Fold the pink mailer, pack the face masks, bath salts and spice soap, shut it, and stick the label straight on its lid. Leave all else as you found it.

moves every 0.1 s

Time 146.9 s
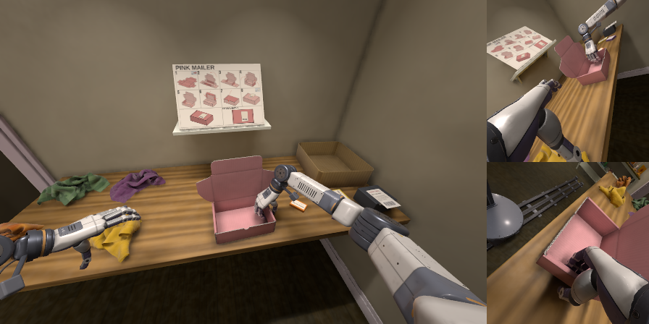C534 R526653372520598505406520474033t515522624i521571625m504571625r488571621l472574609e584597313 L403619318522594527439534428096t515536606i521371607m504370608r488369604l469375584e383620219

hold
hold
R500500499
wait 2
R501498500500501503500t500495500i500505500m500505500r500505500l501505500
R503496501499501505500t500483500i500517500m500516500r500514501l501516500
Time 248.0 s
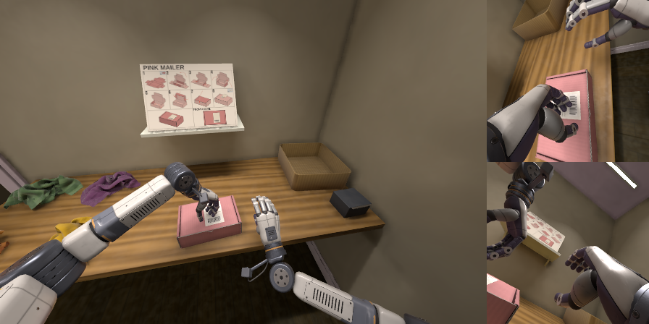C534 R510623354475524594494403523060t515509624i521584625m504584625r487584622l473587610e598628266 L461630352483597481434475430035t515476624i522425626m504428626r488430622l472428609e398593286

L457478503m500503499
L455482504500501500500i500504499
L455484505
L455484505499501501500i500501500
L454483504499501501500e482485490
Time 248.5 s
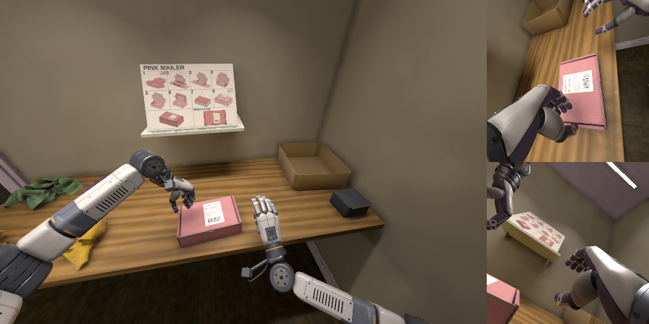C534 R510623354475524594494403523060t515509624i521584625m504584625r487584622l473587610e598628266 L439620354482597481433474430030t515476624i521431625m504430625r488430622l472428609e388587280

L459485504500501500500
L474491503
hold
hold
hold
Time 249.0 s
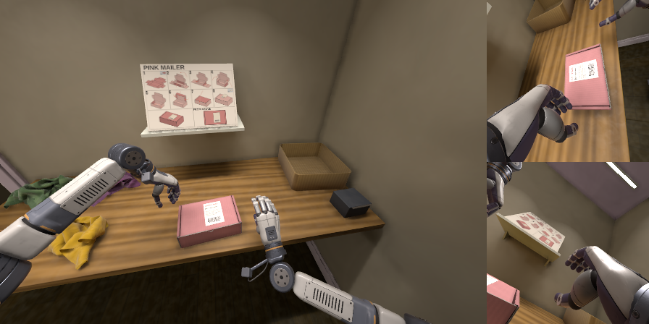C534 R510623354475524594494403523060t515509624i521584625m504584625r487584622l473587610e598628266 L427616355482597482432474431030t515476624i521431625m504430625r488430622l472428609e383583278

hold
L500500499
hold
hold
L501500500
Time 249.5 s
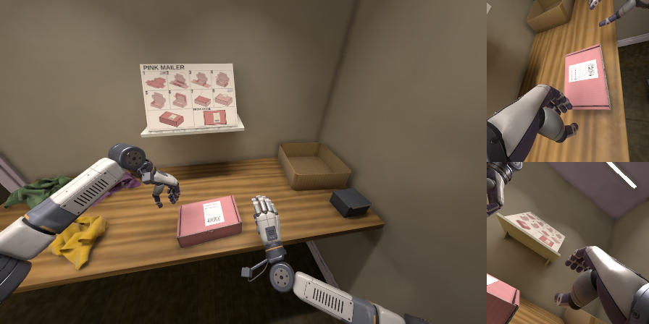C534 R510623354475524594494403523060t515509624i521584625m504584625r487584622l473587610e598628266 L428616354482597482433474431030t515476624i521431625m504430625r488430622l472428609e383583278

hold
hold
hold
hold
hold
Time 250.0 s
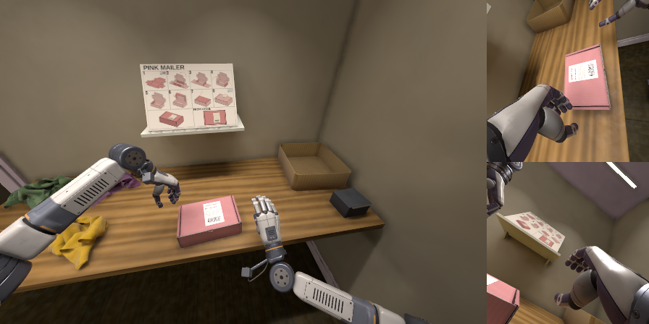C534 R510623354475524594494403523060t515509624i521584625m504584625r487584622l473587610e598628266 L428616354482597482433474431030t515476624i521431625m504430625r488430622l472428609e383583278

hold
hold
hold
hold
hold
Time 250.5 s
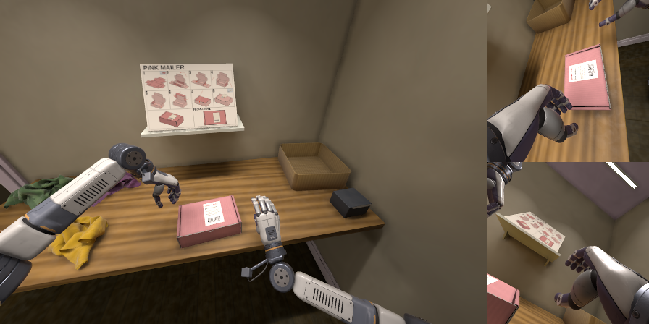C534 R510623354475524594494403523060t515509624i521584625m504584625r487584622l473587610e598628266 L428616354482597482433474431030t515476624i521431625m504430625r488430622l472428609e383583278

done
